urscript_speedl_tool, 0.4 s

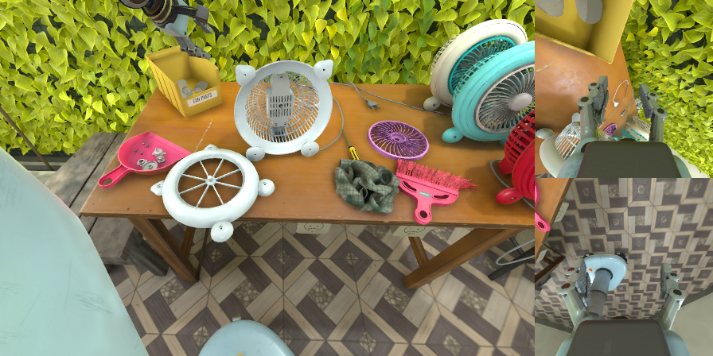R 489 280 52, 0 100 0, 68 0 -73, 104. L -167 259 680, 36 69 63, 27 -72 64, 51. Camera 476, 0 77 63, 100 0 0

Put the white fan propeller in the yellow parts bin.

speedl(in_tool([0.000, 0.000, 0.000, 0.00, 0.00, 0.00]), a=5) # right
rq_move(0) # right
speedl(in_tool([-0.094, 0.006, -0.021, 0.09, -0.25, 0.69]), a=5) # left
rq_move(129) # left
